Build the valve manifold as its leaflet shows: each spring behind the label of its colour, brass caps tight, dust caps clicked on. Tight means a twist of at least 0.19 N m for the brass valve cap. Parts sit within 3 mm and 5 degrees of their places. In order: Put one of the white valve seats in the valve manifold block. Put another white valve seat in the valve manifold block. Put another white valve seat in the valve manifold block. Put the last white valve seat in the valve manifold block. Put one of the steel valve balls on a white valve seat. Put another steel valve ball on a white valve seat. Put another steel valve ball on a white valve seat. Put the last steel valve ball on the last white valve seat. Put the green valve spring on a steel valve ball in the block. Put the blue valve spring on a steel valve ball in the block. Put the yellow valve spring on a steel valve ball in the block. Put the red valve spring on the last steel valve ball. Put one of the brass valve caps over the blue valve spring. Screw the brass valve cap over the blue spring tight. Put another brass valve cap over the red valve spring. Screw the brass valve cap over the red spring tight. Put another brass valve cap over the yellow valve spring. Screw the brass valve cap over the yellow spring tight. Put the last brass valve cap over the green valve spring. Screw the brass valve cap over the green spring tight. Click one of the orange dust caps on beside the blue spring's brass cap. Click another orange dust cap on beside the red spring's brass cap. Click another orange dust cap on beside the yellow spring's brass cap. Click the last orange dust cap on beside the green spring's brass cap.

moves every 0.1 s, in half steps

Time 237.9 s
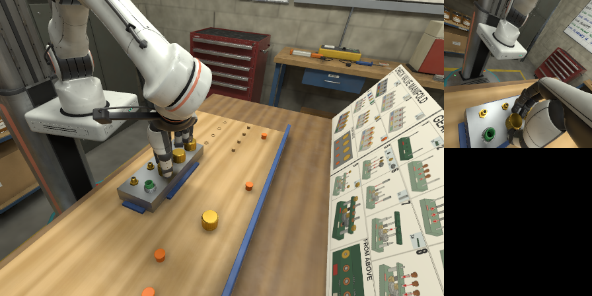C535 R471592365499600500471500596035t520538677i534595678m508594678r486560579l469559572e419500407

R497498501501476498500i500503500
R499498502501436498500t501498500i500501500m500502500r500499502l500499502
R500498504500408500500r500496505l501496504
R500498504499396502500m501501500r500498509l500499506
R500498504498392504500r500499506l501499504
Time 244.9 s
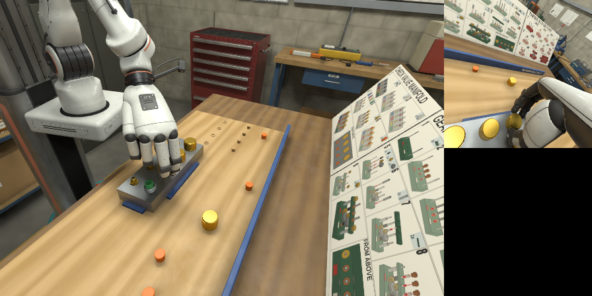C535 R470593365499600500543501410033t522539676i534593678m509593678r486557594l470555584e385471447

Rt500499500i500495500
Rt500503500i499499500m500497499r500500499
Rt501509498i499497499m499494498r500500496l500501497
R499500502500508500500t501508498l501500496
R499500502500532500500t501509498r500500496l501501496
R499500502500554500500i499496499r500500496l501501496
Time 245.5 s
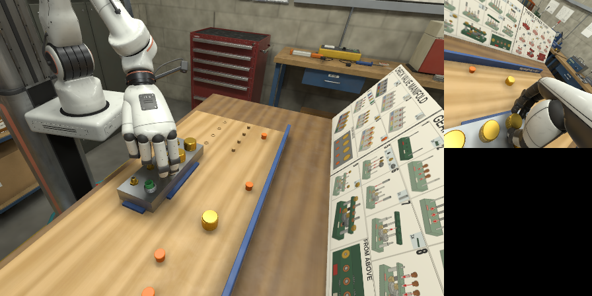C535 R470593365500600501534501406031t522540676i534593678m508592678r486557590l470556581e386471447

R499498502499564502500t500509498i499495499r500500496
R500500500499576502500t500511497i499494498m500494498r500501496l500501497
R500500500499590502500t500512497i499493498m500493498r500501496l500501497
R500498500499598502500r499501496l500501497
R500498500499602502500t501514497i499493498m500493498r499501496l500501497
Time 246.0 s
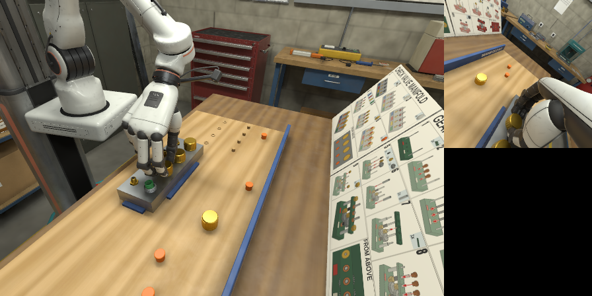C535 R470593365501600500460500408030t521540676i533592678m509591678r486558584l470558575e401475441

R500500500501604503500l500501497
R500500500501604503500r500502498
R500500500502610501500
R500500500502608501500
R498500499502610501500r499502498
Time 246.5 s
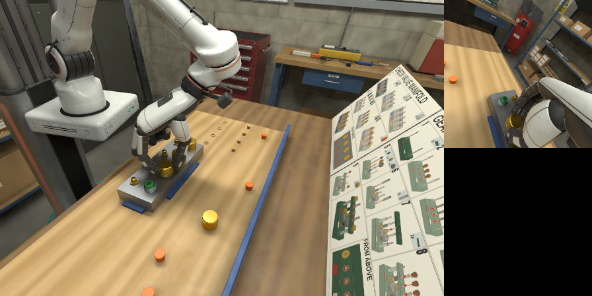C535 R470593365500600499401500485030t521540676i534592678m509592678r486560581l469559573e421490427

R498500499500608500500
R498500499501610498500
R498500499502610496500
R498500499502608496500
R498500499502606496500
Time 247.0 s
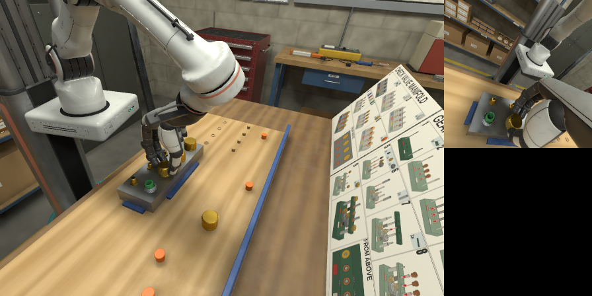C535 R471593365499600499435500576030t521540676i533592678m509591678r485561579l469559572e424501411

R498498499502586496500t501508498i500496499m500496499
R498498499502546496500t500501500i500499500m500499500
R498498499500516496500t500499500i500501500m500501500
R499498502499504497500t500498500i500502500m500502500
Rt500498500i500502500m500502500
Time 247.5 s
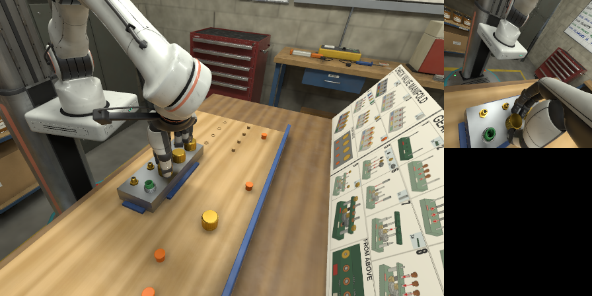C535 R471593365499600500471500596034t521539676i534594678m509594678r485561579l469559572e419500408

Rt500497500i500503500m500502500
R497498501501480498500t500498500
R497498501501442498500m500502500r500499502l500499502
R501500503500410500500r501495505l501496504
R501500503501394503500t501500500r500497508l501497507
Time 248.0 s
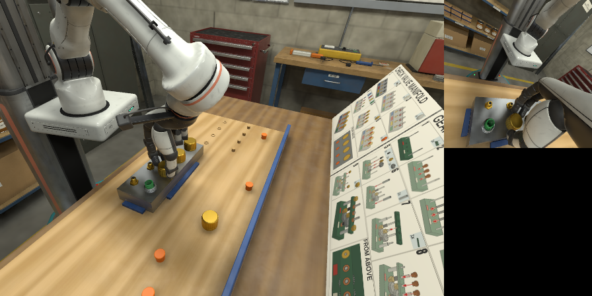C535 R471593365501600500445501584039t521536676i534596678m509596678r485560581l469558573e422501410

R500498504500392504500l501499505
R498498504498392504500r500500504l501500503
R498498504499392502500r500500503l501500502
R498496504499392502500r500500503l500500502
R498496504497390501500r500500503l500500502
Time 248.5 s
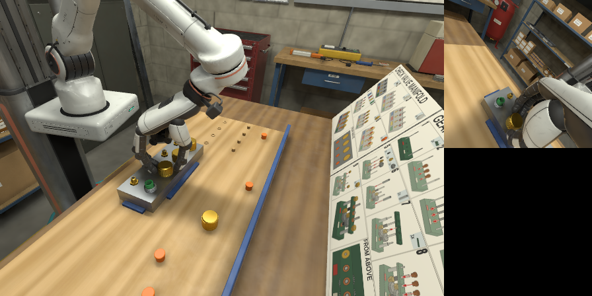C535 R471594365501600501401501489039t521536676i534597678m509597678r486557590l470556581e422491425

R497496503497390501500r500500503l500500502
R497496501497392501500r500500503l501500502
R499496502497394501500l501500502
R498496504498396499500l501500502
R496496505500398500500
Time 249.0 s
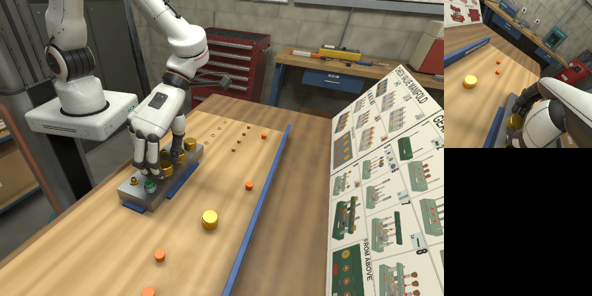C535 R470594365499600501448500414039t521536676i534597678m509597678r486557593l470556583e403476440

R497496503501402498500
R497496503499412497500
R497496503499426497500
R497498501499432497500i500499500m500498499
R498496499500452496500t500504500i500496500m500494499
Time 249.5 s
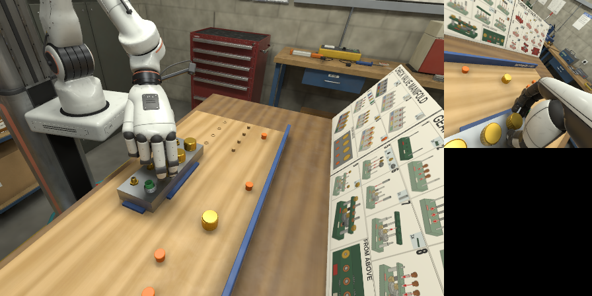C535 R470594365498600501534501406039t521536676i534596678m509596678r486557594l470556584e387471446

R496496498500478496500
R498496499499494497500t500504500i500495500m500499500
Rt500499500i499500500
Rt500505499i499498499m500497499r500500499l500500499
Rt501510497i499496498m500494498r500500496l500500496
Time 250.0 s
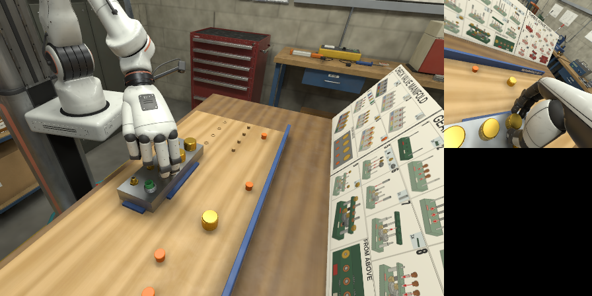C535 R470593365500600500543500410034t522539677i534593678m509594678r486557594l470556584e385471447

Ri500495499l501500496
R499500502500518500500t500509498r500500496l501501496
R499498502500544500500r500500496l501501496
R499498502500560500500t501510498i499495499m500495498r500501496
R500498500499570502500t501511497i499494498m500494498r500501496l500501497
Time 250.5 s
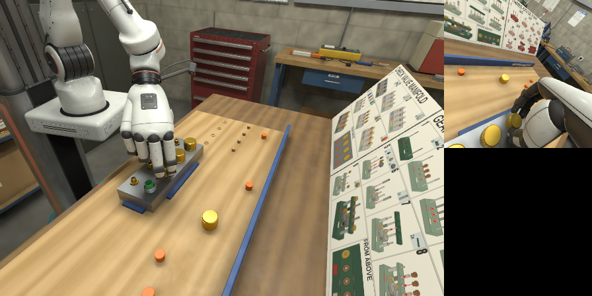C535 R470593365501600500517500401030t521541676i534593678m509592678r486557587l470557578e388472446

R500498500499584502500t501513497i499493498m500493498r500501496l500501497
R502500501499596502500r500501496l500501497
R500498500499600502500r500501496l500501497
R501498498501604503500
R501500498501606503500r499502498l500501498
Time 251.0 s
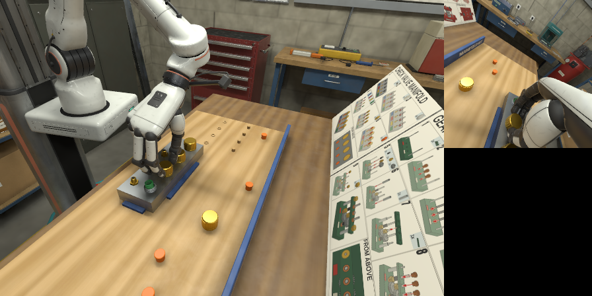C535 R470593365501600500436500424030t521540676i534592678m509592678r486559581l469559573e408479438

R501500498502610501500
R500500500500608500500
R500500500502608501500t503513497i498495499r500502499
R498500499502608501500
R499500497503610499500
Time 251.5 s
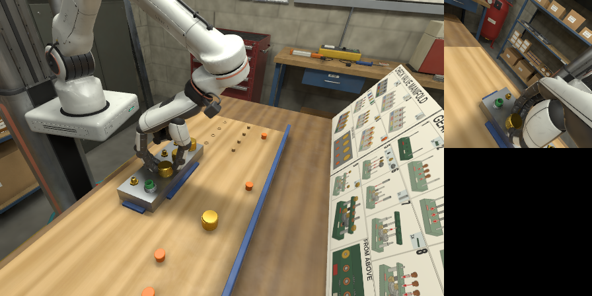C535 R471593365499600499401500515030t521541676i534592678m509592678r486561579l469559572e424495422

R498500499501610498500
R498500499501608498500
R498500499501608498500
R496498498502600496500t501510497m499495498
R497498501500566496500t500504499i500498499m500498499
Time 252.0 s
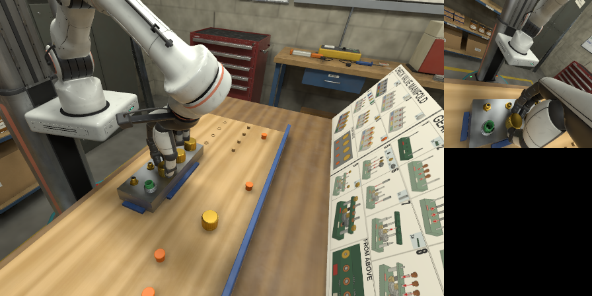C535 R471593365498600500458499591030t522541676i533592678m509592678r486561579l469559572e421501408

R497498501500530496500t500499500i500501500m500501500
Ri500502500m501501500
R498498499502502496500t501499500i500502500m500502500
R497498501501500498500t501498500i500502500m500502500
R497498501500494500500t500497500i500502500m500503500
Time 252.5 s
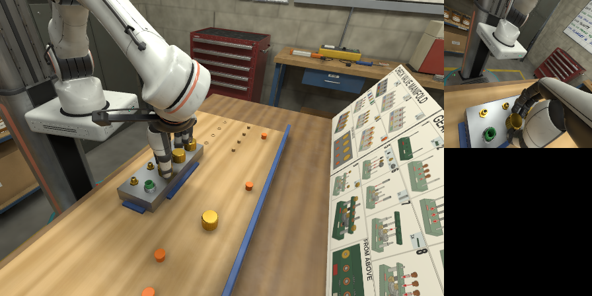C535 R471593365499600500471499596035t522538676i534595678m509594678r486561579l469559572e419500407

R499498502500460500500t500498500
R499500502500424500500r500499502l500499502
R500500504500404500500r500500504
R500498504499394502500r500497508l501497507
R500496504499390502500r500498505l501498505
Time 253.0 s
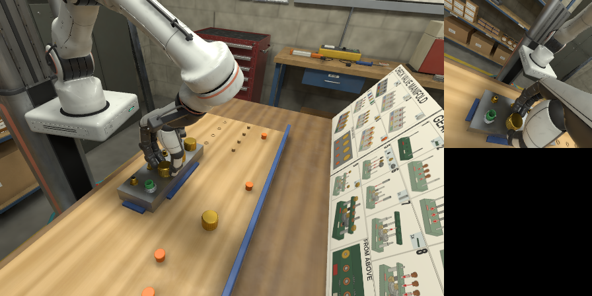C535 R471593365501600501417501556039t522537676i534596678m509597678r486560584l469557575e424500414

R498498504498390504500r500496506l502497505
R499498502498392504500r500497505l501498504
R499496502498392504500
R498496504499392502500r500500503l500500502
R497496503498392499500r500501502l500501502
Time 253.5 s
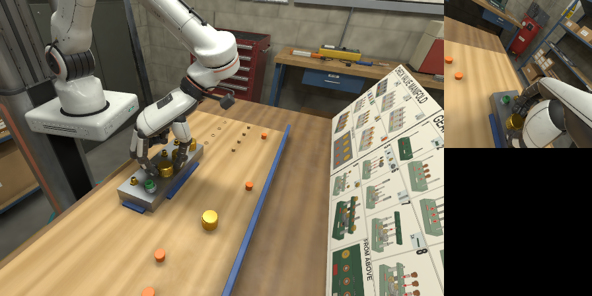C535 R470594365500600501409500458039t522537676i534596678m509597678r486556591l470554582e418486431

R497496503498394499500r500501502
R498496504498396499500l500501502
R498496504498398499500
R497496503498400499500
R497498503499406497500
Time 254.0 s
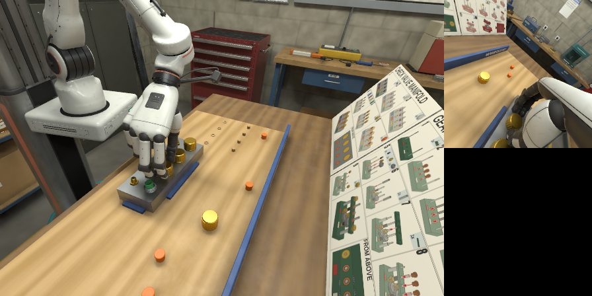C535 R470593365499600501483500401039t522537676i534596678m509597678r486557593l469556584e397474443

R497498503499418497500
R497498503499430497500
R497496501499440497500t500503500i500497500m500496500
R498496499499466497500t500504500i500496500m500495500
R498496499500488496500i500496500m500495500
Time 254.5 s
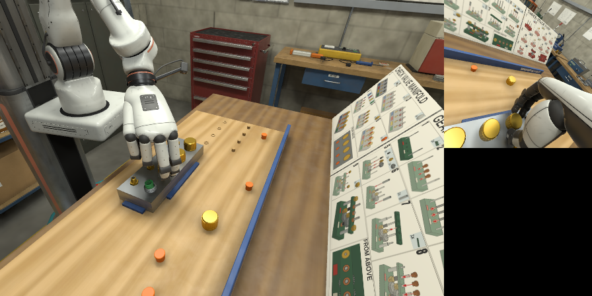C535 R470593365499600500542500409034t522539676i534594678m509594678r486557593l469556584e386471447

Rt500503500i500495500m499500500
Rt500502500i500499500m500498500
R499498502500500500500t500507498i499497499m500495498r500501497l501500498
Rt501511497i499495498m500493497r500500496l501501496
Rt500509498i499495499m500495498r500500496
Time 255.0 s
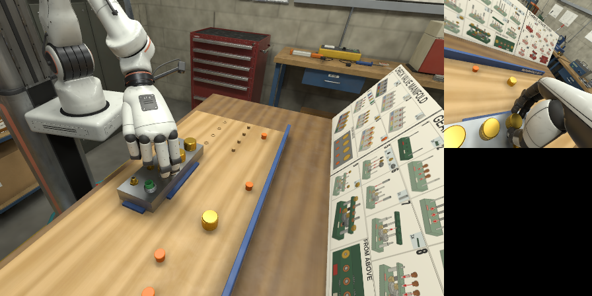C535 R470593365500600500543500410031t522541676i534593678m509593678r486557590l470556581e385471447

R500498500500508500500t501512497i499493498m500492497r500500496l501501496
R499498502500532500500t501516496i499491498m500491497r500500496l501501497
R499498502500554500500r500501496l501501497
R500498500500566500500t502518495i499491497m499489496r500501496l500501497
R500498500499578502500t502521494i498489497m499488496r499501496l500500497
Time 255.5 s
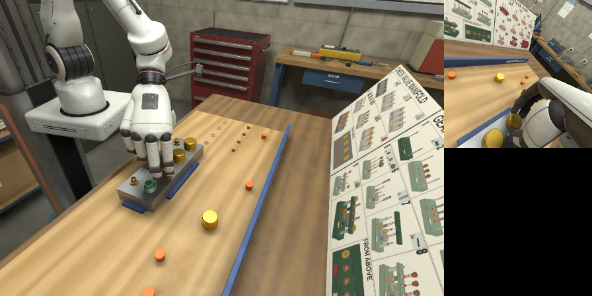C535 R470593365501600500502500400029t521541676i534591678m509592678r486558584l470558576e390472446

R500498500499592502500t502523493m499487495r499501496l500501497
R500498500499598502500i498489497m499488496r499501497l500501497
R500498500499600502500r500502497
R500498500501602503500m500489496l500501498
R500498500502604501500
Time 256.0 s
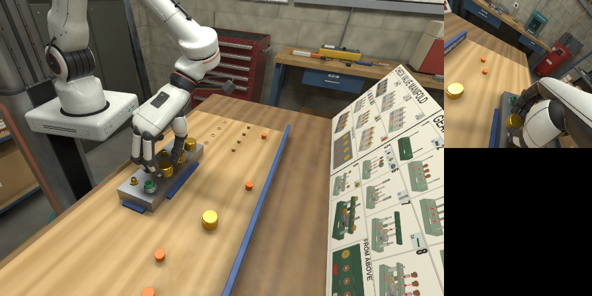C535 R470593365501600499421500438029t521541676i534591678m509591678r486560580l469559572e410480436

R500498500502604501500r499502499
R498498499502600501500
R498498499502602501500
R498498499500604500500
R498498499501604498500
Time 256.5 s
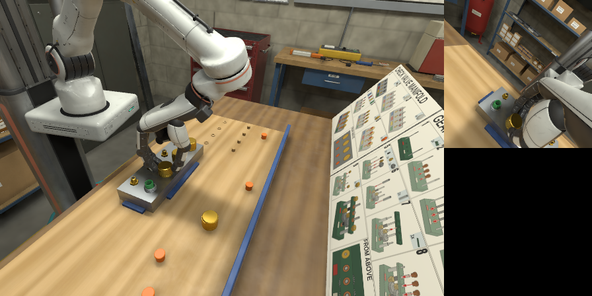C535 R471593365499600499404500529029t521541676i534591678m509591678r485561579l469560572e425496421

R498498499501604498500
R498498499501602498500
R499498502502598496500t507523494m499487495
R499496502502564496500
R499496502t511523494
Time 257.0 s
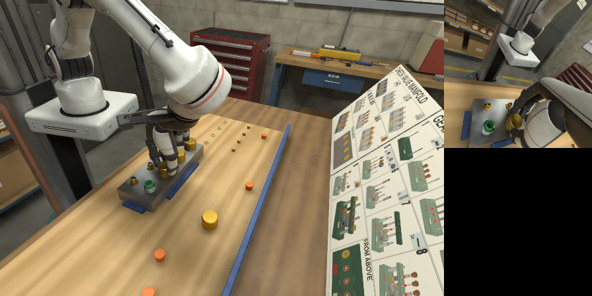C535 R471593365498600500450499587028t515542676i535591678m509591678r485561579l469560572e422502409

hold
Rt513523494i497489497
hold
Rt514523493i497488496
hold
